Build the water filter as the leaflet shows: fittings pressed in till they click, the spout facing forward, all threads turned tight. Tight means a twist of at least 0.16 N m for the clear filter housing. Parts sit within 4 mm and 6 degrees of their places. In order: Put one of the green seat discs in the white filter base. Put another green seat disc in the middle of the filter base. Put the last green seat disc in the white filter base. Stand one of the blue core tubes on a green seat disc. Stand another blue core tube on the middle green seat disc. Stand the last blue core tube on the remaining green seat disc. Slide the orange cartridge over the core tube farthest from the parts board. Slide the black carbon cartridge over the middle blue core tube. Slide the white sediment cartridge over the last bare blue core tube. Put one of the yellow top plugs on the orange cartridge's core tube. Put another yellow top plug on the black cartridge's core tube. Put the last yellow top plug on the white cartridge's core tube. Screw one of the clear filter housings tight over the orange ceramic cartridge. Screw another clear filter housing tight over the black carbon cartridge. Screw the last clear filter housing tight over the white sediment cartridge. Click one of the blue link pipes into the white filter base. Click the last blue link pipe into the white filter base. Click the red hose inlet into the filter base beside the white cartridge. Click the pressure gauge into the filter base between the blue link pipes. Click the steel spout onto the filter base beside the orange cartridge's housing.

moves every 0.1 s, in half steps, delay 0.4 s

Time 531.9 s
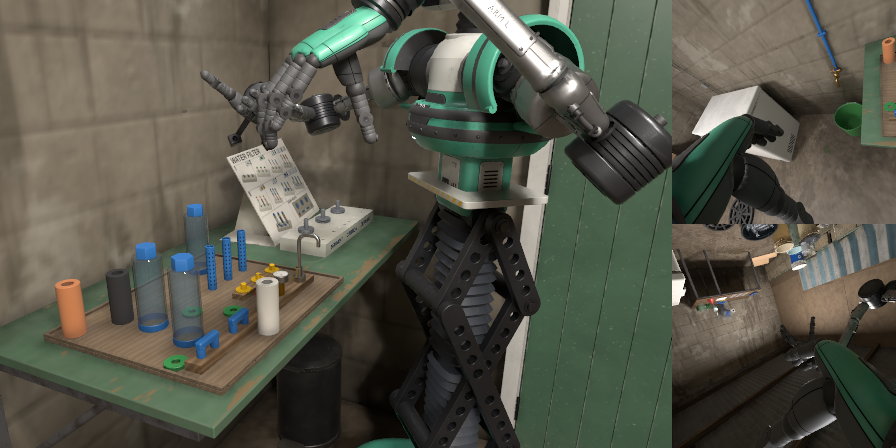C518 R449514484435470430569515429096t515488623i521606624m504606625r487607622l472604602e492536613 L496519401500600501596499526096t515512623i521394624m504394625r487393622l472396602e585523406

R491602555468532388500e536522526
R501598549471532399500e533520522
R510588543475532411500e528516519
R515578537482528424500e523512516
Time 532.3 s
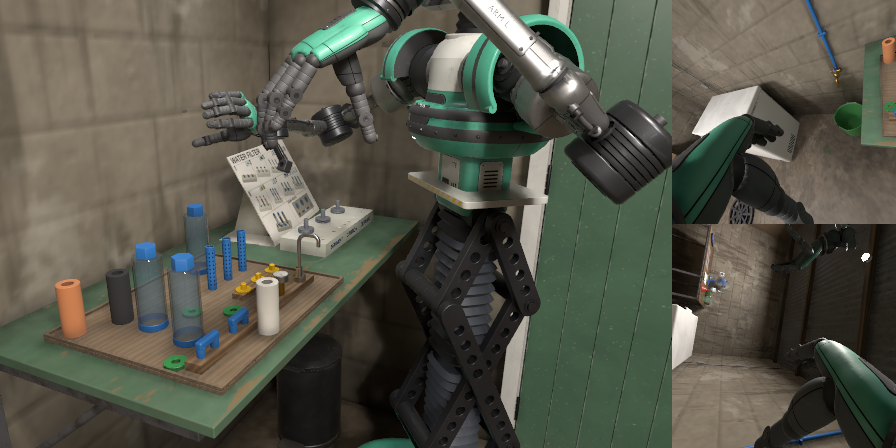C518 R440536497421532448527441423096t515488623i521606624m504606625r487607622l472604602e500543619 L496519401500600501596499526096t515512623i521394624m504394625r487393622l472396602e585523406

R516564532485524438500e520508514
R514550527489520452500e516506512
R512536519492516465500e512504507
R508522510496510479500e507502504
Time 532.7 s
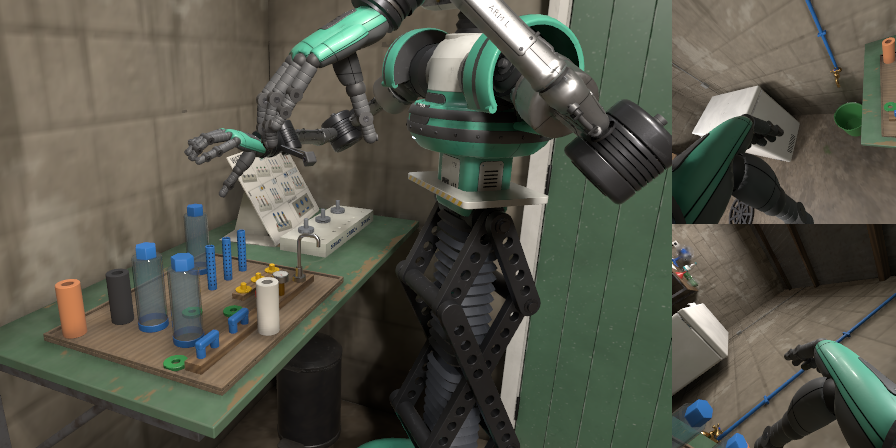C518 R442557507447570453463430439096t515488623i521606624m504606625r487607622l472604602e507546623 L496519401500600501596499526096t515512623i521394624m504394625r487393622l472396602e585523406

R505508503498504492500
R502502501
hold
hold
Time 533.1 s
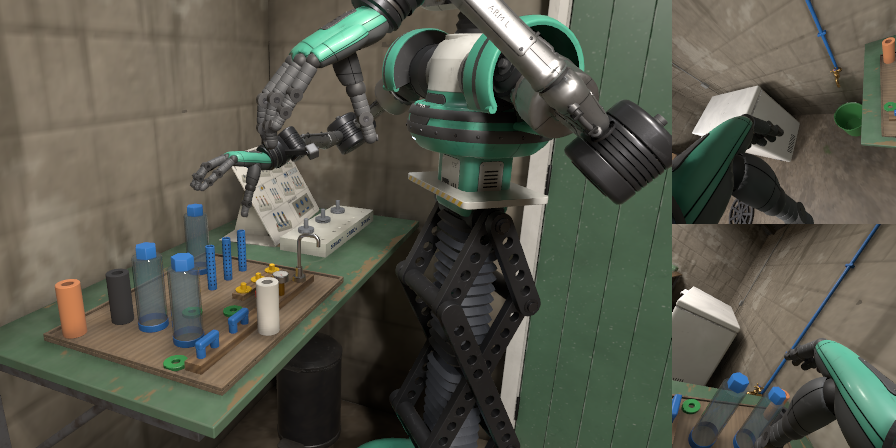C518 R445567512464581453435442451096t515488623i521606624m504606625r487607622l472604602e509547625 L496519401501600501596499526096t515512623i521394624m504394625r487393622l472396602e585523406

hold
Ri499500500m500490500r500496501
Ri497500500m500465493r500476499l501488505
Ri495500500m501445471r501442481l505457504
Ri495500500m502450457r502440455l507437481
Rm502473461r502461451l506450455
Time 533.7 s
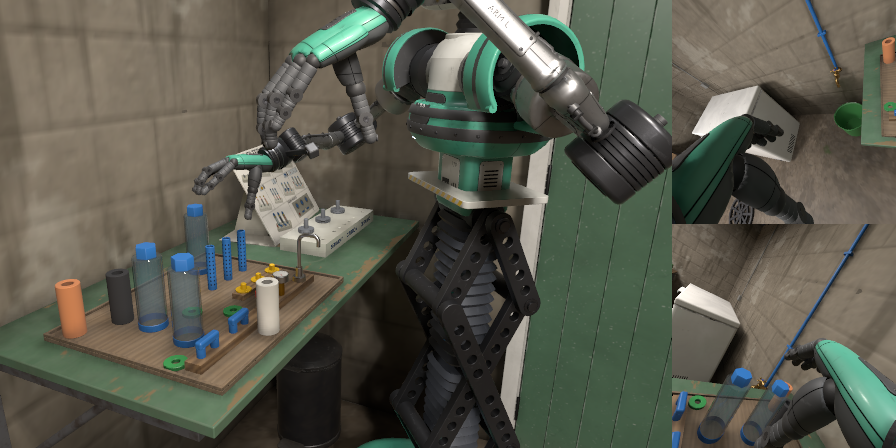C518 R446568512465581453433443451096t515488623i521606624m504606625r487607622l472604602e510547625 L496519401501600501596499526096t515512623i521394624m504394625r487393622l472396602e585523406

Rm501492479r501488467l502477458
Rm501497492r501499488l501498475
Rm500499495l501500495
Rm500500496r501500498l501500498
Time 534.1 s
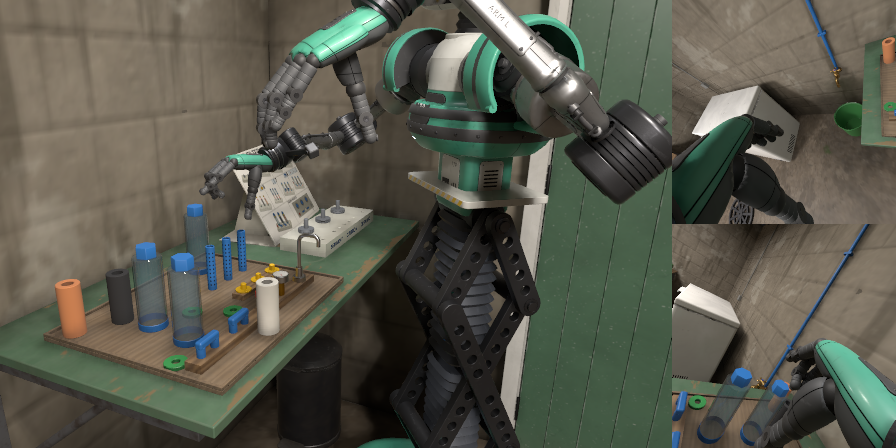C518 R446568512465581453434443451073t515488623i516605624m505547591r489544592l477549597e510547625 L496519401500600501596499526096t515512623i521394624m504394625r487393622l472396602e585523406

R500504500501500498500t500503501i500491502r500501496l500500497
R500524500504500493500t500509502i500486502l500501497
R498550499510500487500t500511501i500484497
R498578496514500480500t500512501i500488493r500500499
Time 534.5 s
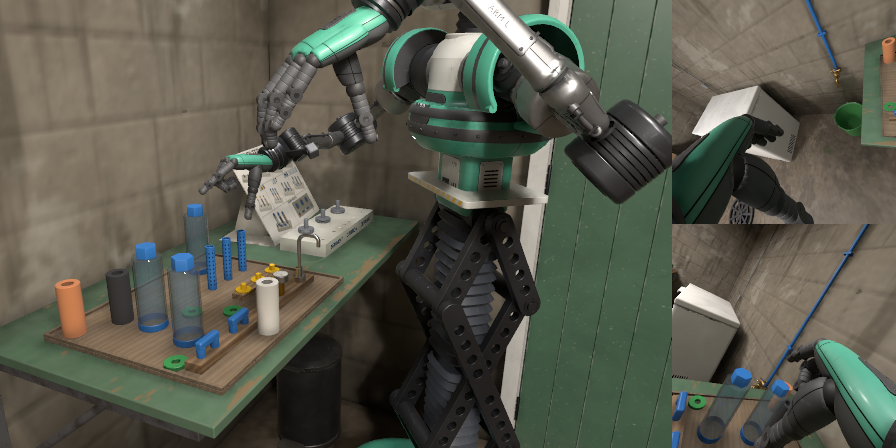C518 R446568512465581453434443451072t515488623i515605624m506543576r490540570l479538563e510547625 L496519401500600501596499526096t515512623i521394624m504394625r487393622l472396602e585523406

R498598496520500474500t500509498i500489486
R497608498521500473500t500509492i500496492
R497610498522500471500t500511485i500497492
R498612496522500471500t501513490i500497500m500500499r500500499
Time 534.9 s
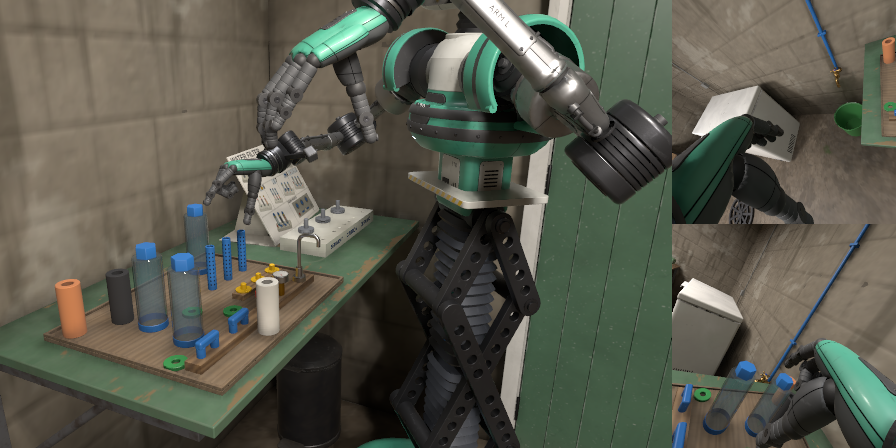C518 R446575512471585457430450449054t515497625i515589624m506544575r490540567l479539560e508548623 L496519401500600501596499526096t515512623i521394624m504394625r487393622l472396602e585523406

R497610498522500471500t500518499i502483493m500500497r500500497l500500498e473504454
R498606499521500473500t499499500i500499498m500499500r500500499l500499500e474504453
R498592499516500477500t499500498i501500500m500500501l500499500e479506453
R499570497513500482500t500494493i499508500r500500501l500500501
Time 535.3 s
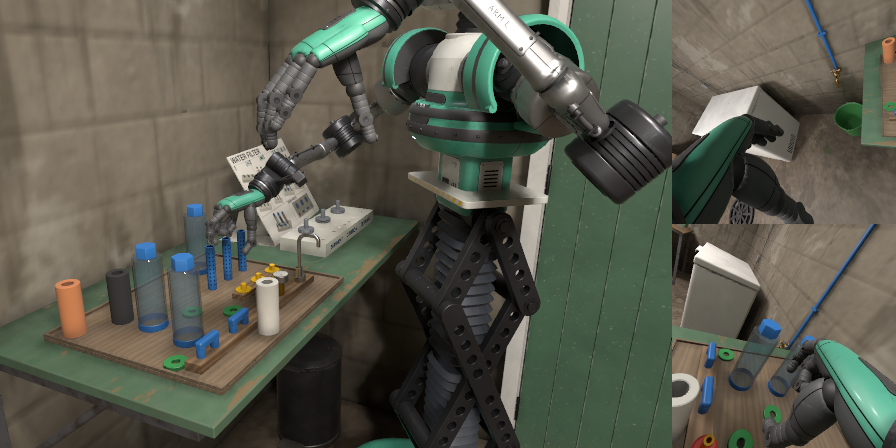C518 R445598512489595470422473444036t516511615i515581612m506544575r490540566l479539560e504550615 L496519401501600501596499526096t515512623i521394624m504394625r487393622l472396602e585523406

R498546499509500489500r500500501
R500522500t500498497
R501506503501500498500i500501500
Ri500501500
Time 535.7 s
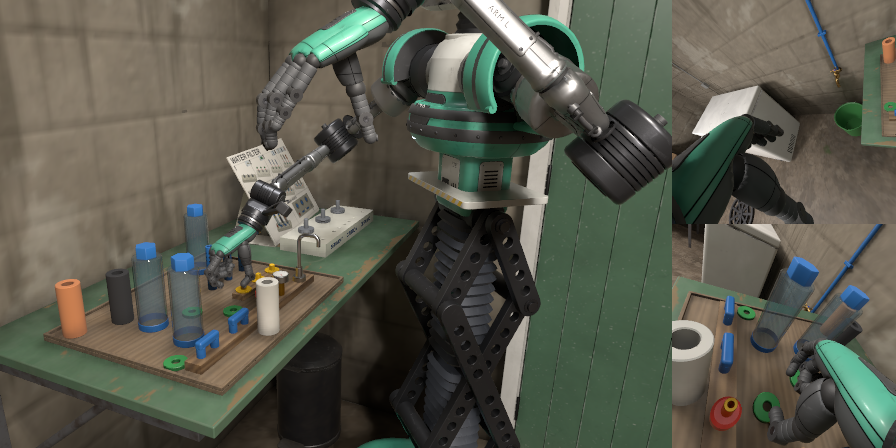C518 R446619512507598482419495441028t515517613i516576611m506543574r490540565l479538559e499551606 L496519401501600501596499526096t515512623i521394624m504394625r487393622l472396602e585523406

Rt500499500
R500500500
Re517520494
Re534538490
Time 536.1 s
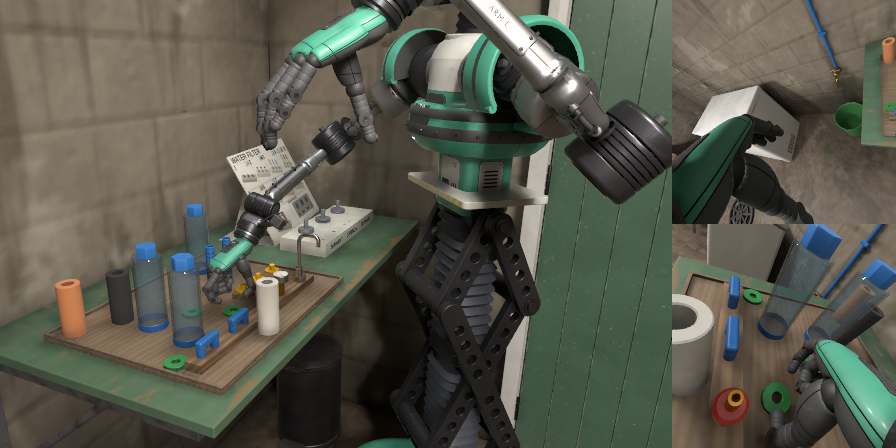C518 R446624512511598485419500441031t515515609i516579609m506544574r490540566l479539560e499551604 L496519401500600501596499526096t515512623i521394624m504394625r487393622l472396602e585523406

Re543546486
R502502501500502500500e545544482
R502502501e545542478
Re546540473
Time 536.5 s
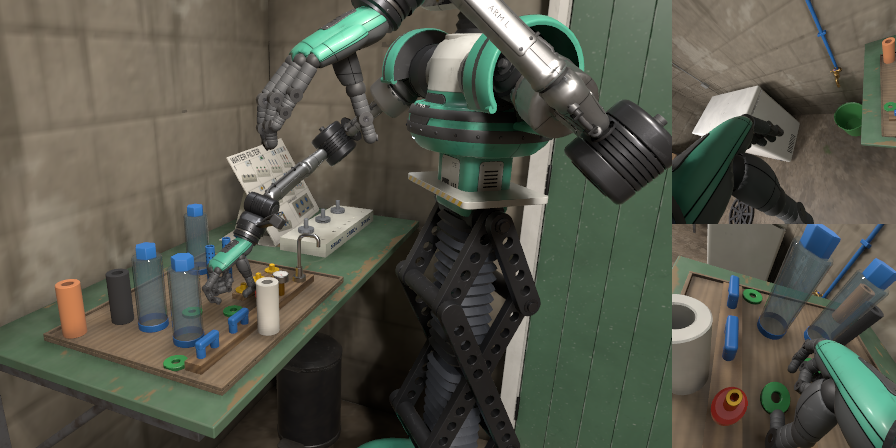C518 R445624512511598485419500441032t515514609i516579609m506544574r490540566l479539560e502555603 L496519401501600501596499526096t515512623i521394624m504394625r487393622l472396602e585523406

R502502501e547538467
Re547536463
R502500501502500501500e548532458
R502502501e536524466
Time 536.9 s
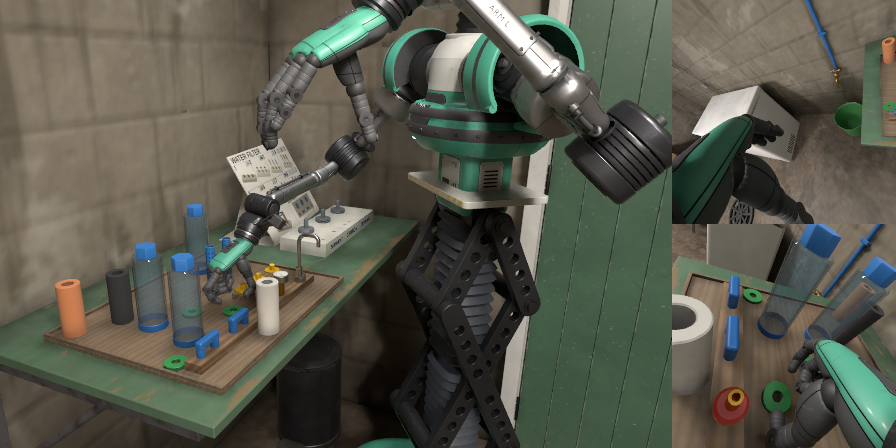C518 R446624512511598485419500441032t515514609i516579609m506544574r490540566l479539560e512563599 L496518401500600501596499526096t515512623i521394624m504394625r487393622l472396602e585523406

Re517510482
hold
hold
hold
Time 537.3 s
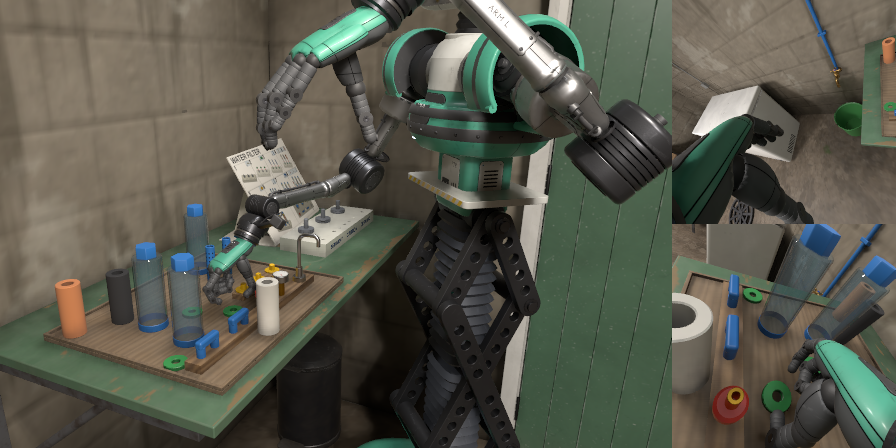C518 R446624512511598485419500441032t515514609i516579609m506544574r490540566l479539560e521570591 L496519401501600501596499526096t515512623i521394624m504394625r487393622l472396602e585523406

R499516502
R498532503
R499536502
R500528500t501503498i501497499
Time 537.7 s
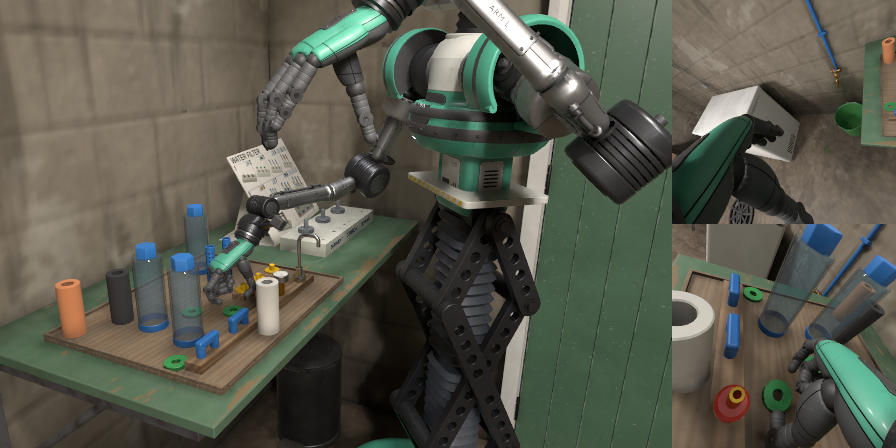C518 R446624512511598485419500441032t515514609i516579609m506544574r490540566l479539560e521570591 L496519401500600501596499526096t515512623i521394624m504394625r487393622l472396602e585523406

R500516500t501505498i501495499
R500506500
Rt500505499i500495499
R500502500t500502500i500499500
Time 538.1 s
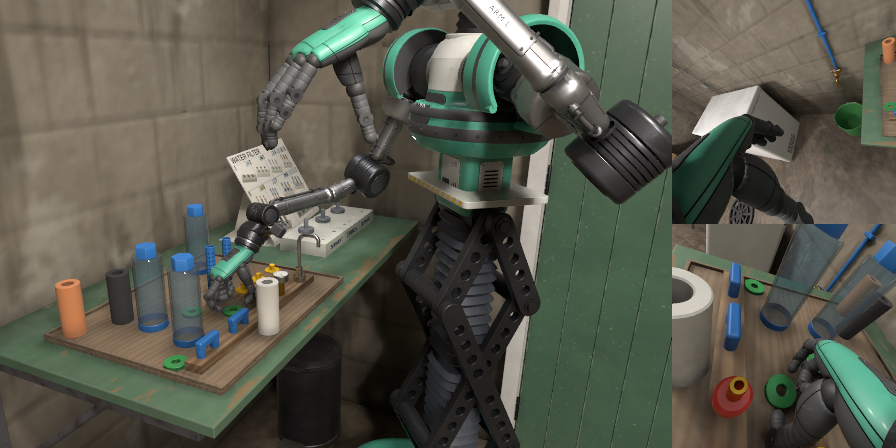C518 R445630513511598485419500441032t515514609i516579609m506544574r490540566l479539560e521570589 L496519401500600501596499526096t515512623i521394624m504394625r487393622l472396602e585523406

Ri500497499m500500499
Rt501504499i501495498m500500497r500500497l500500498
Rt500506499i501493498l501500497
Ri501494498m500500497r500500497
Rt500506499i501494499m500500497r500500497l501501497
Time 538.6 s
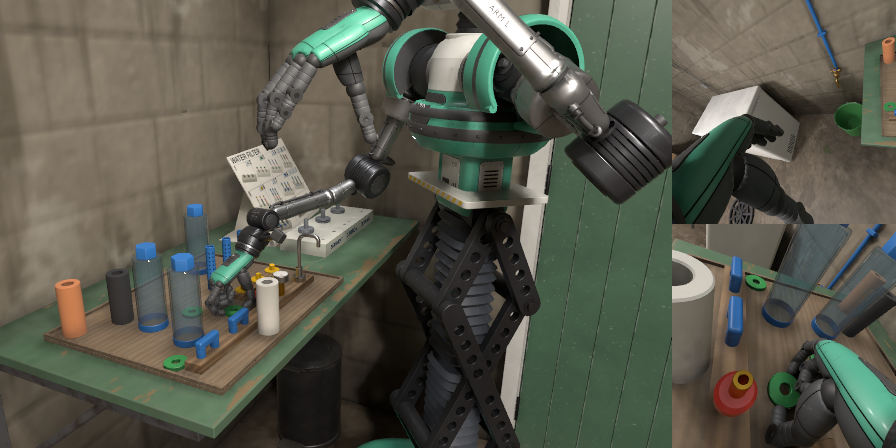C518 R445631513511598485419500441025t516519606i516574608m506544574r490540566l479539559e521570589 L496519401500600501596499526096t515512623i521394624m504394625r487393622l472396602e585523406

Rm500500497r500500497
R499498502m500500497r500500497l500500498
R499484502m500500497r500500497l500500498
R500468504t500503499i500496499m500500497l500500498
R502454520500506500500t500502499i500497499m500500497r500501498l500501498
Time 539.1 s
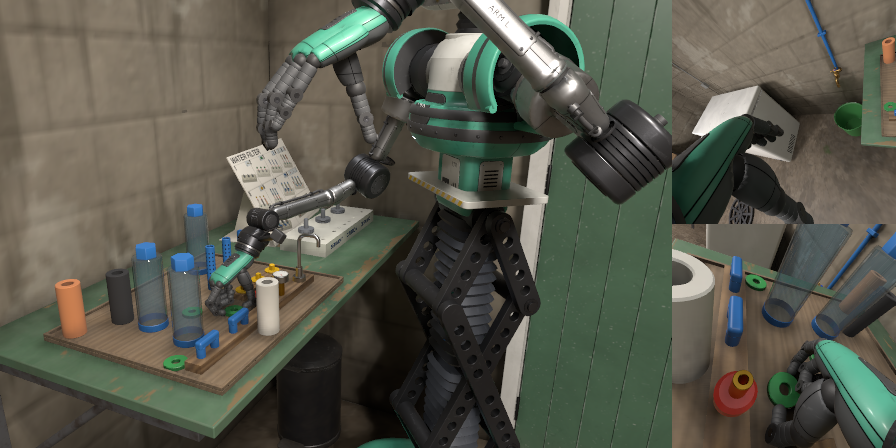C518 R445631513511598485419500441024t516519606i517573607m506544570r490540562l479540556e521570589 L496519401500600501596499526096t515512623i521394624m504394625r487393622l472396602e585523406

R506448541498512499500m500501499l500501499
R511450569499520497500t500503499r499502500l500501500
R512454590501528498500
R515458601501530498500t500504499i501495499m500500499r499501500
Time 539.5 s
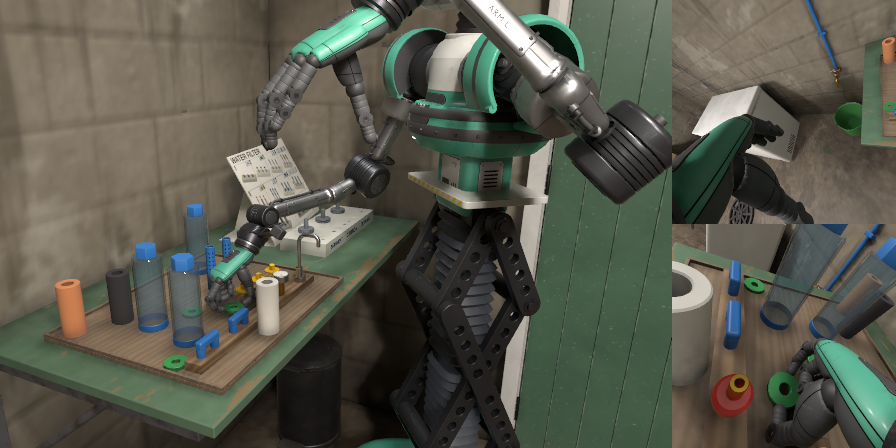C518 R445627514510598485419500442024t516520606i516574608m506544566r491540559l479540553e522570592 L496519401501600501596499526096t515512623i521394624m504394625r487393622l472396602e585523406

R515458604500530500500r500501499l500501499
R517460605500530500500t500505499i501494498m500500498r500501498
R518460603501532498500t501506499i501493498
R520462604501532498500l500500499
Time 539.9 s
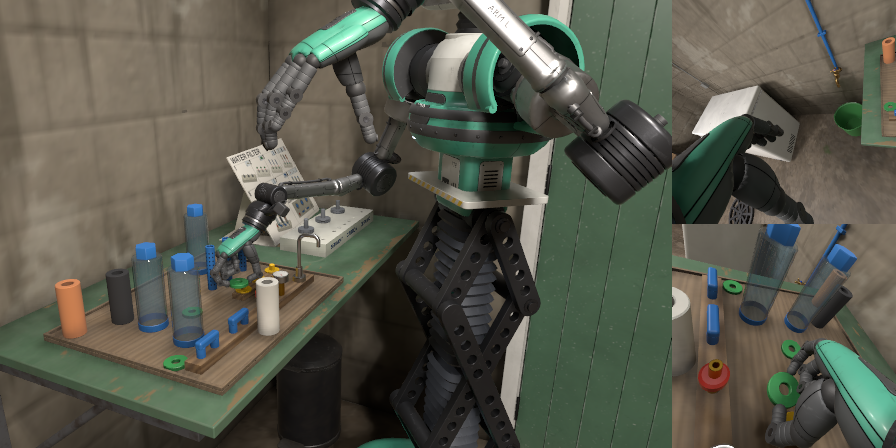C518 R448617528508598483411500455025t516520606i516574608m506545566r490542558l478541553e531571604 L496519401501600501596499526096t515512623i521394624m504394625r487393622l472396602e585523406

R520466604501532498500m500500499
R522474608501532498500
R524482609501532498500
R526490610501534498500
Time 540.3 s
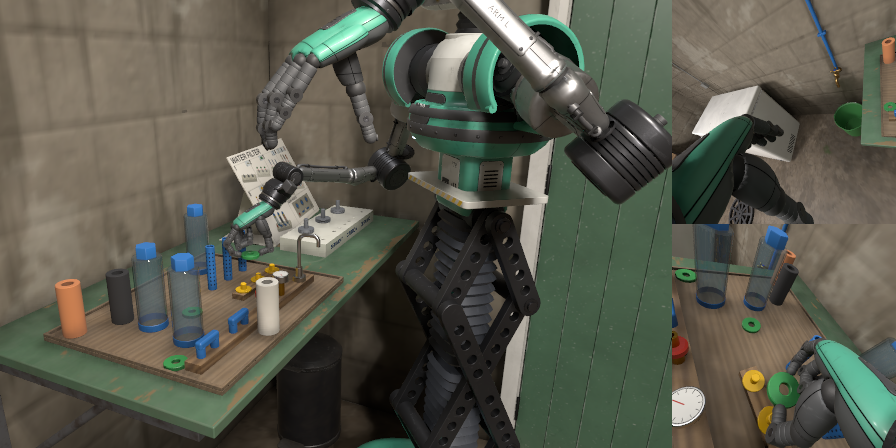C518 R451608549504598482403500476024t516520607i517573607m506545564r490543557l478542552e542568616 L496519401500600501596499526096t515512623i521394624m504394625r487393622l472396602e585523406

R528496611503534499500
R530502610503534499500
R531504609501534498500
R534508608501534498500
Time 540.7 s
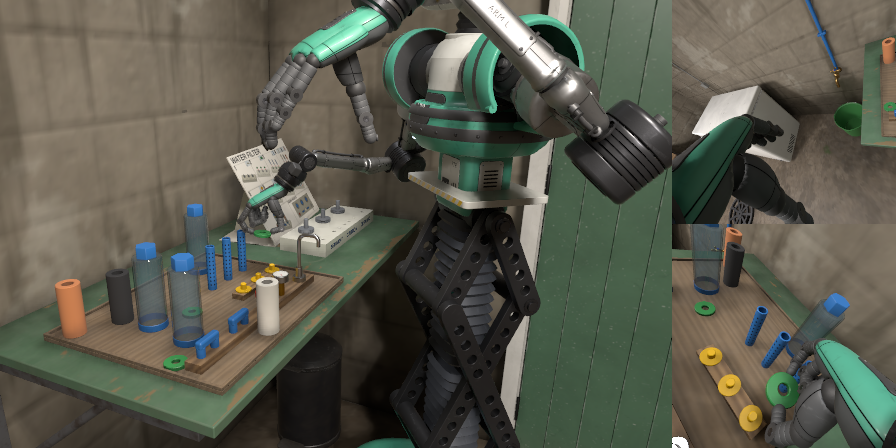C518 R456602570500598481400500498024t517520607i517573607m506545563r490543556l478542551e555564624 L496519401500600501596499526096t515512623i521394624m504394625r487393622l472396602e585523406

R536508609503534499500
R538508608503534499500
R539506607500534500500
R540508605500534500500
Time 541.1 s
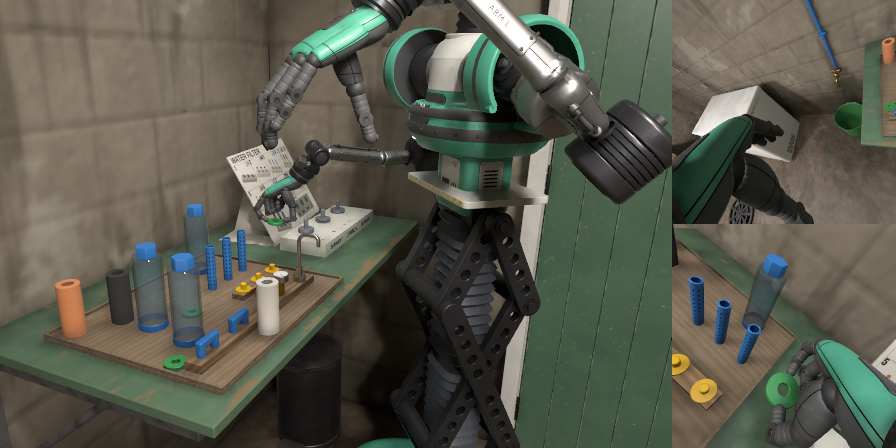C518 R462602592496598481402500522024t517520607i517573607m506545563r490543556l478542551e569560627 L496519401500600501596499526096t515512623i521394624m504394625r487393622l472396602e585523406

R542508603501534498500
R544506602503534499500
R547506602503532499500
R548506600501532498500t500506498i501496499r500501499
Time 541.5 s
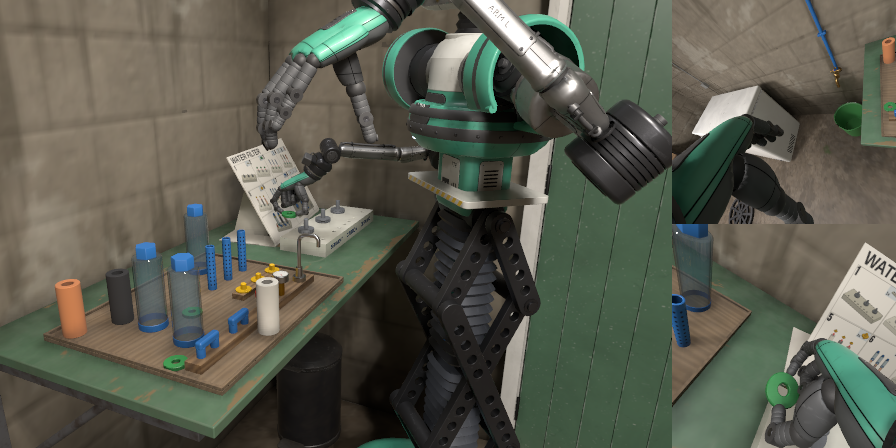C518 R469603614491598483410500544024t517520607i517573607m506545563r490543556l478542551e582556624 L496519401500600501596499526096t515512623i521394624m504394625r487393622l472396602e585523406

R548506600500534500500i501495499
R549506598502534501500t499504498i500497499e520492489
R549504598503532499500t499505498i500496499
R550502597501532498500t500504498i500497499r500499500
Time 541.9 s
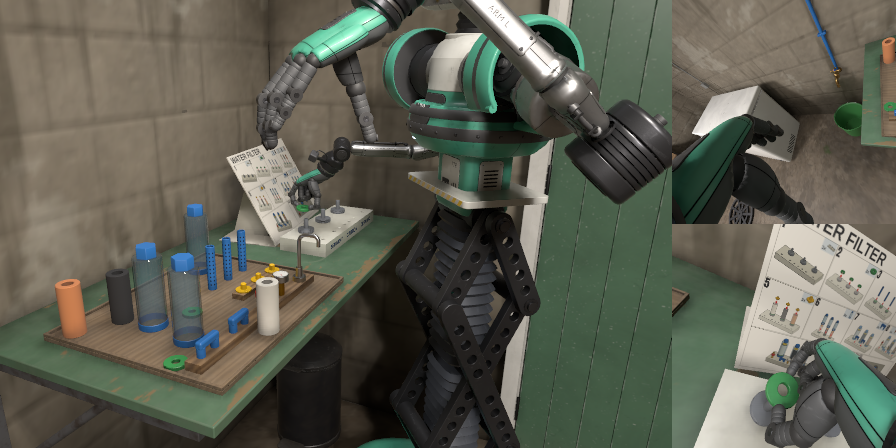C518 R477605635488598486423500564024t517520607i517573607m506545563r490543556l478542551e589554620 L496519401500600501596499526096t515512623i521394624m504394625r487393622l472396602e585523406

R552500598501534498500t500502499i500498500m500500502r500499501l501500501
R553498596500534500500r500499502l501499502
R551498595502532501500t500503499i500496499m500500502
R547506586503530499500i501495499
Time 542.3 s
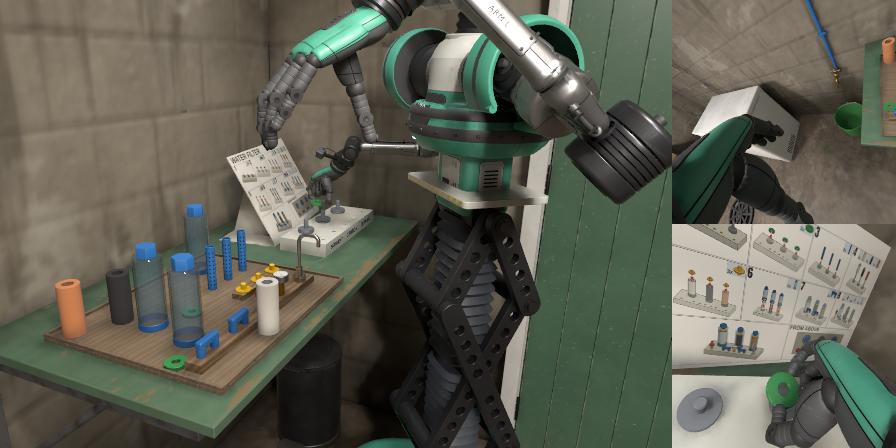C518 R487605656485598489440500580024t516520607i516573607m506545563r490544556l478542551e593553619 L496519401500600501596499526096t515512623i521394624m504394625r487393622l472396602e585523406

R541516573501526498500i501496499
R528522551501518498500m500500501
R515522530500510500500
R506514513t500504499i500496499m500500499l500500499
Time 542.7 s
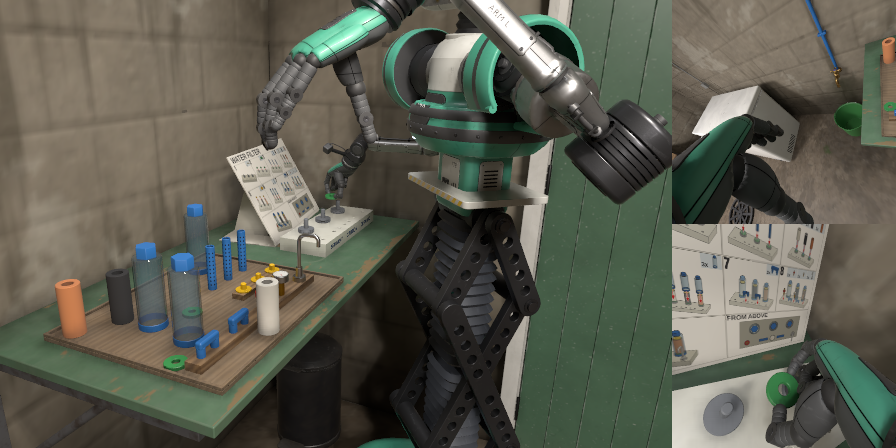C518 R497605676482598493461500592024t516520606i516574608m506545565r490542558l479541553e593553618 L496519401500600501596499526096t515512623i521394624m504394625r487393622l472396602e585523406

Rt500502499i500497499m500500499
R501500498503502499500m500499500l500500501
Rm500499502r500500501
hold
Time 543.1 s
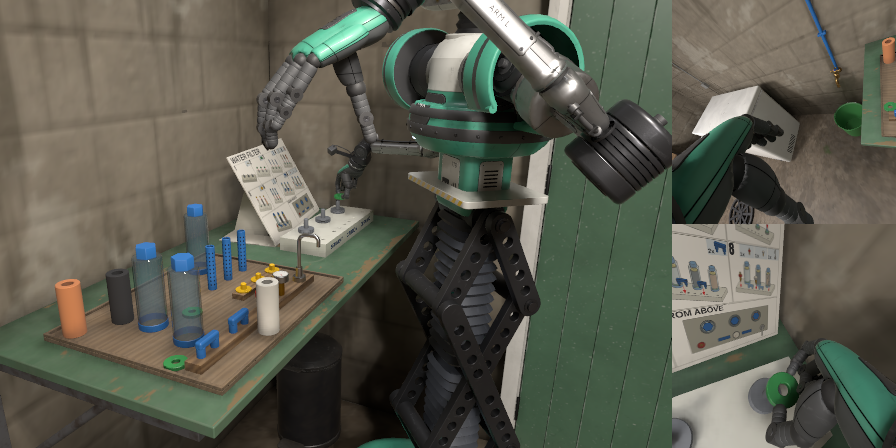C518 R502610686482598494472501596024t516520606i517574608m506545566r490542558l479541553e591554619 L496519401500600501596499526096t515512623i521394624m504394625r487393622l472396602e585523406

R497498501
R488494497497498501500e496492514
R478490494495496501500e492492521
R482492494496496500500e492496514
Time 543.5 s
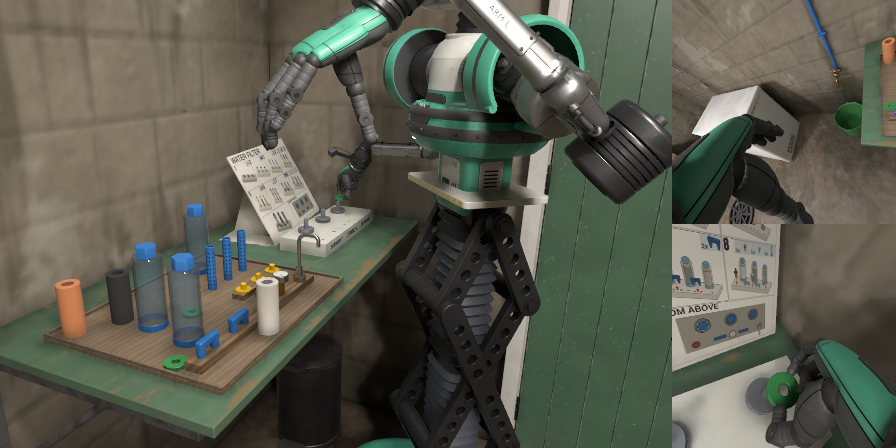C518 R502610686482598495473499596024t516520606i516574608m506544566r490542559l478541553e591555618 L496519401500600501596499526096t515512623i521394624m504394625r487393622l472396602e585523406

R494498499
hold
hold
R500502500497500501500
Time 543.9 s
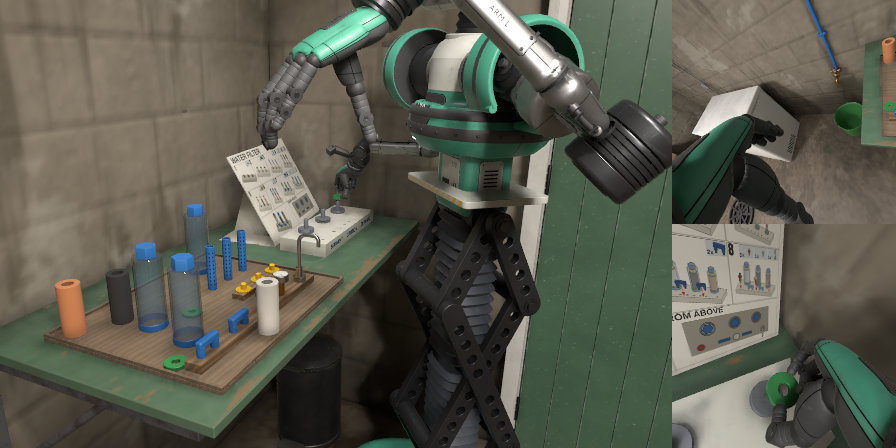C518 R500609685482598493471502596024t516520606i516574608m506544567r490542559l478541554e590554621 L496519401500600501596499526096t515512623i521394624m504394625r487393622l472396602e585523406

R500506500495500501500
R500512500
R500516500497500501500
R501520498
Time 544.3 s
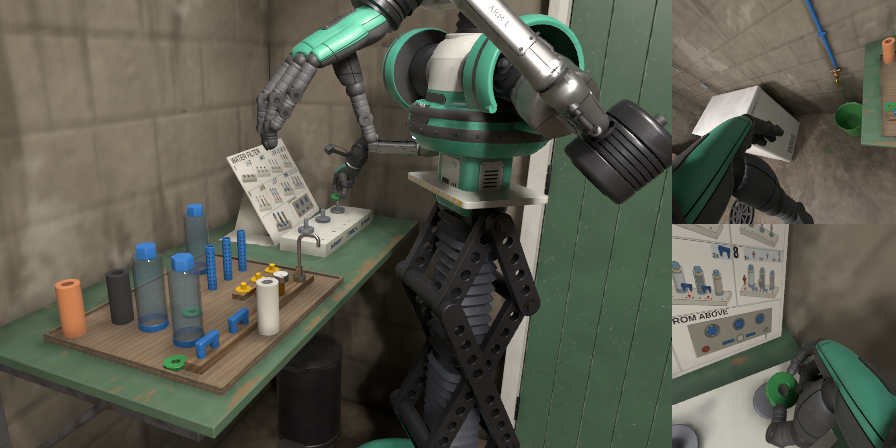C518 R499609685482598492470502595024t516520606i516574608m506544567r490542559l478541554e589554621 L496519401500600501596499526096t515512623i521394624m504394625r487393622l472396602e585523406

R501522498
R500528500t500503499r500499500
R499530502
R500526500
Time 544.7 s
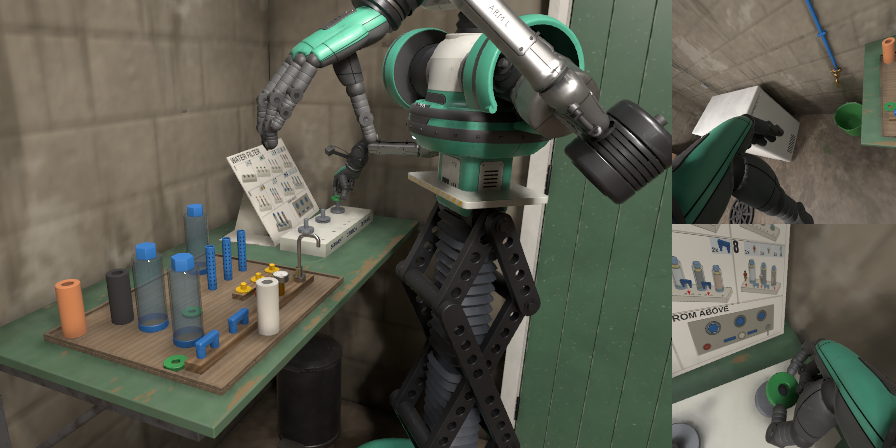C518 R499611685482598490470505595024t516520606i516574608m506544567r490542559l478541554e589554621 L496519401500600501596499526096t515512623i521394624m504394625r487393622l472396602e585523406

R500520500
R500510500
hold
hold
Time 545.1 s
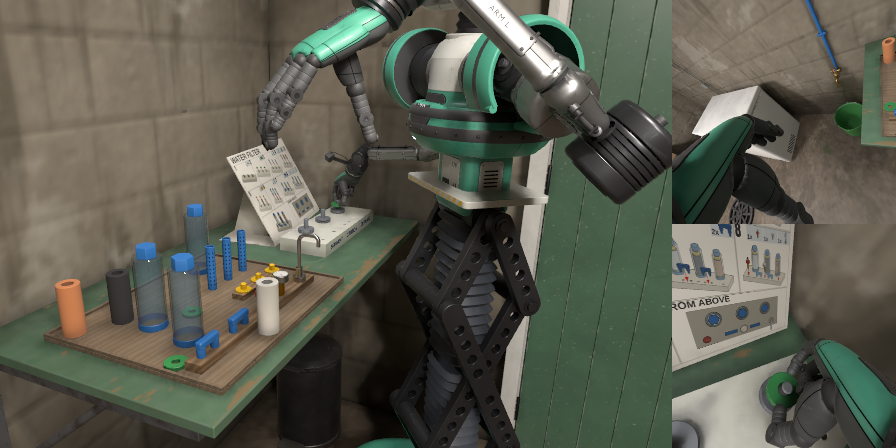C518 R499617685482598489470505595024t516520606i516574607m506544567r490542559l478541554e587556620 L496519401500600501596499526096t515512623i521394624m504394625r487393622l472396602e585523406

Rt500503499i501495499m500501499r500501499l501500499
Ri501496500l500500499
Rt500501500i500499500m500500499r500500499
R499500502t500499500i500501500m500499501r500499501l500500501
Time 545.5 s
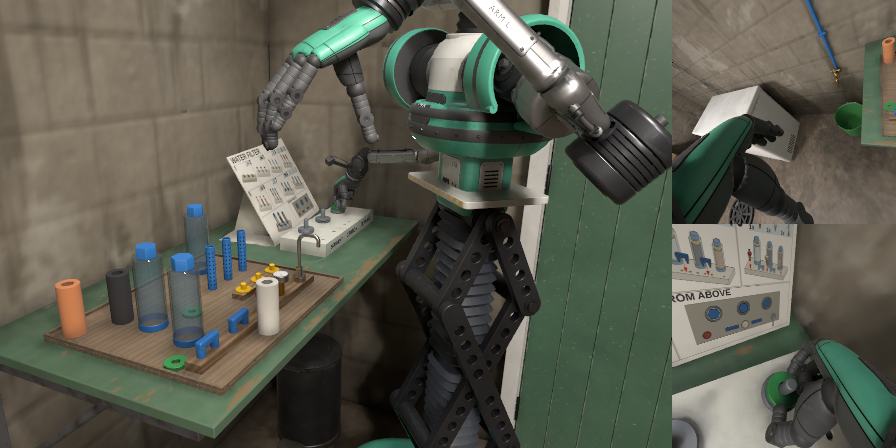C518 R499618685481598490470505595024t516520606i516574607m506544567r490541559l478541554e587556620 L496519401500600501596499526096t515512623i521394624m504394625r487393622l472396602e585523406

Rt498498500l500500501
R499498502t499498501i500502500
R500486500t500497502i500503500
R499470497500498500500t501498501
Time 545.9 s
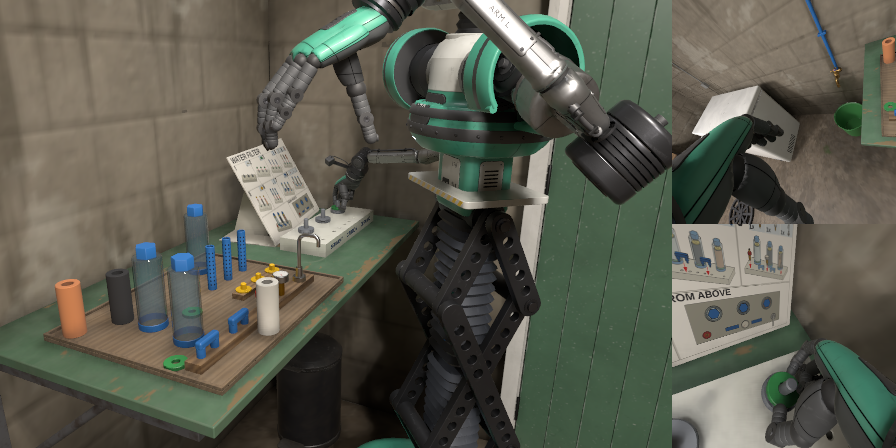C518 R499618685481598490470505595024t516520606i516575608m506544566r490542558l478541553e587556620 L496519401500600501596499526096t515512623i521394624m504394625r487393622l472396602e585523406

R492460479500494500500t500497501i499503501m500500503r500500502l500500502
R480456456500490500500t500498501m500500505r500498503l501499504
R467464430500486500500m500500505r500498503e513494494
R459476411500484500500m500500504r500499503l501499503e510500492
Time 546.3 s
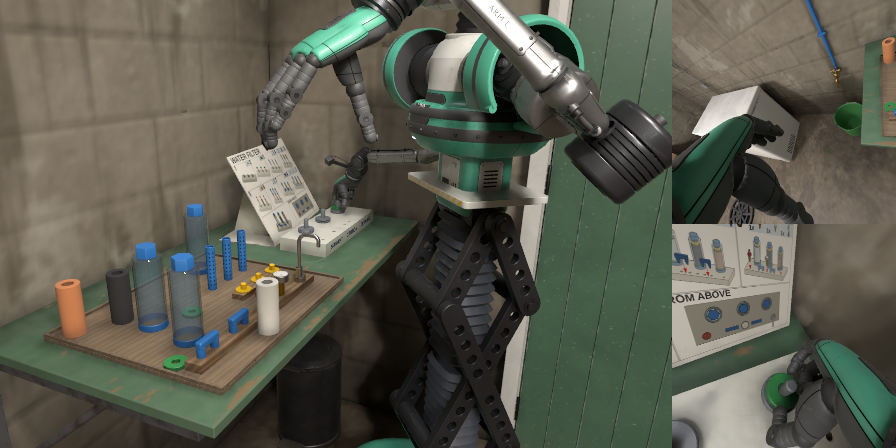C518 R499617686482598490470505595028t515517607i516577608m506543567r490541559l478541554e588556620 L496519401501600501596499526096t515512623i521394624m504394625r487393622l472396602e585523406

R456484400500482500500t500499500
R455488399500480500500m500500502r500500502l500500502
R453488398500478500500r500500502l500500501
R453488398500478500500
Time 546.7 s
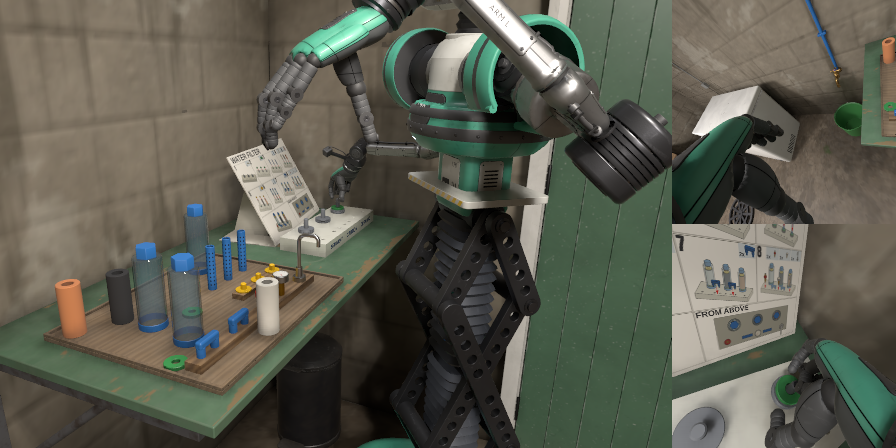C518 R495609674483598489463504593031t516515608i516579609m506543572r490539562l479540557e590555618 L496518401500600501596499526096t515512623i521394624m504394625r487393622l472396602e585523406

R455488399500480500500r500501501e486510496
R455488399498480499500e481512501
R455488399500480500500e477514500
R455490399500480500500e470518499
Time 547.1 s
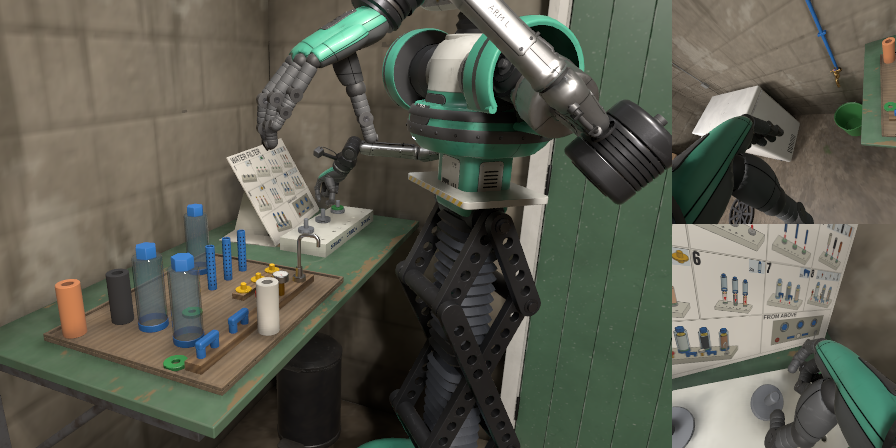C518 R486606653484598487450503587032t516514608i516579609m506543574r490539565l479539559e589557615 L496519401501600501596499526096t515512623i521394624m504394625r487393622l472396602e585523406

R453488398499480502500e465520500
R453488398499480502500
R455488399500480500500
R455486399500478500500
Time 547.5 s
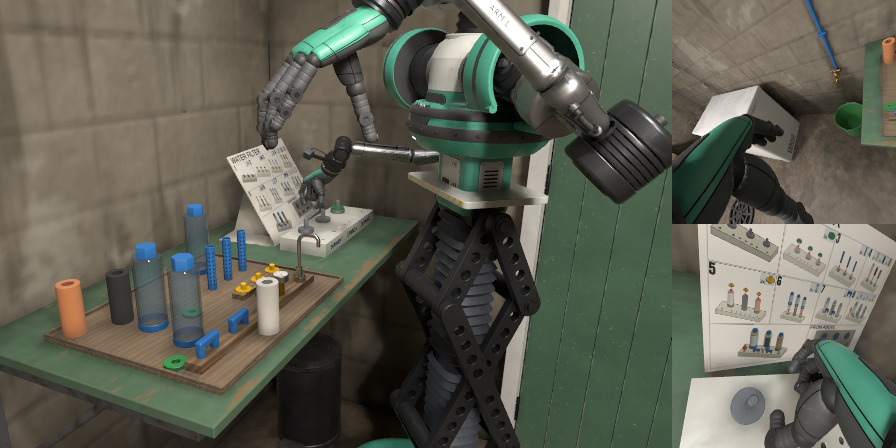C518 R477604632487598486438503579032t516514608i516579609m506543574r490540566l479539559e585561615 L496519401501600501596499526096t515512623i521394624m504394625r487393622l472396602e585523406

R455488399500478500500
R455488399499480502500
R455488399499480502500e435522488
R456488398500480500500e430520485
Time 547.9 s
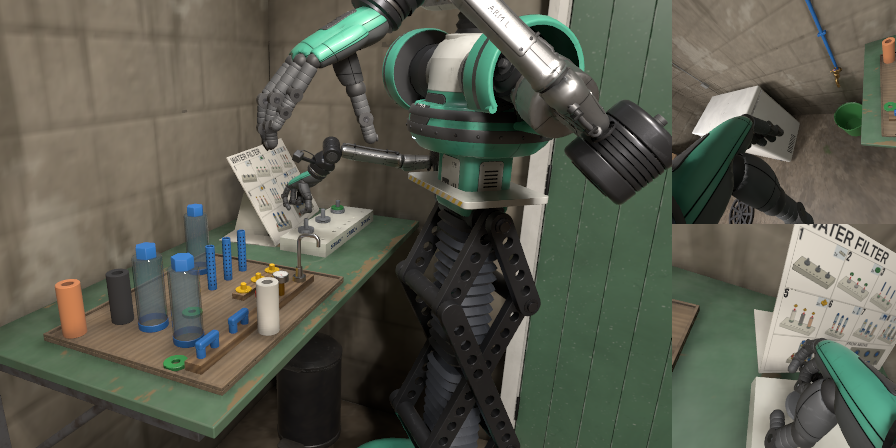C518 R468602611488598484428502569032t516514608i516579609m506543574r490540566l479539559e575566614 L496519401500600501596499526096t515512623i521394624m504394625r487393622l472396602e585523406

R456488398500480500500
R454488397499480502500
R455490399499480502500
R455492399499480502500
